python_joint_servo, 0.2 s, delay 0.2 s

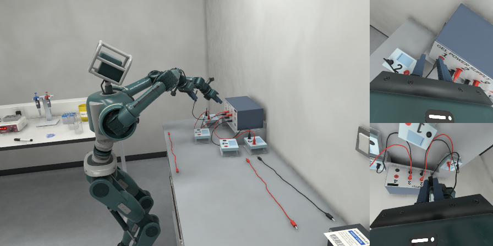R joints 125 4 -106 85 94 -61 56, 525 98 274, 56 22 -80, -45 89 -7, 11. L joints 108 23 -114 65 72 -58 -113, 723 205 197, 68 18 -71, 27 -96 1, 30. Torso joints 368. Base. Camera 38 -1619 765, 22 91 -34, 96 -26 -6
right.servo_j([2.188, 0.065, -1.850, 1.477, 1.639, -1.073, 0.969])
right.gripper.move(0.011)
left.servo_j([1.887, 0.395, -1.992, 1.126, 1.258, -1.019, -1.975])
left.gripper.move(0.030)
torso.move(0.368)
base.move(0.000, 0.000, 0.000)

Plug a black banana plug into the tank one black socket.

right.servo_j([2.060, 0.026, -2.050, 1.648, 1.217, -0.851, 1.464])
right.gripper.move(0.000)
left.servo_j([1.885, 0.396, -1.993, 1.127, 1.256, -1.017, -1.974])
torso.move(0.369)
